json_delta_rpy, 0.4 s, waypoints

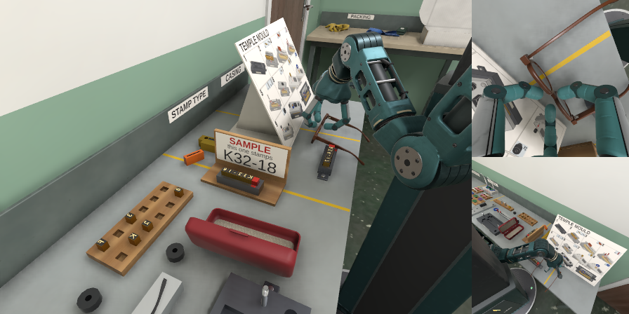R -129 -346 34, 5 -12 -99, 73 69 -4, 26, tips 0 -21 136, 19 11 136, -18 11 136. Base. Camera 497 -52 395, -57 -57 -59, -71 71 0

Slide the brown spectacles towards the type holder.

{"arm": {"position": {"x": -4.2, "y": 9.6, "z": 65.7}, "rotation": {"roll": 0.1, "pitch": 0.0, "yaw": 0.0}, "grip": 0.26, "thumb": {"thumb_x": 0.0, "thumb_y": -7.0, "thumb_z": 0.1}, "index": {"index_x": 5.6, "index_y": 3.4, "index_z": 0.0}, "middle": {"middle_x": -6.1, "middle_y": 3.9, "middle_z": 0.0}}, "base": {"forward": -0.1, "left": 0.0, "turn_left": 0.0}}
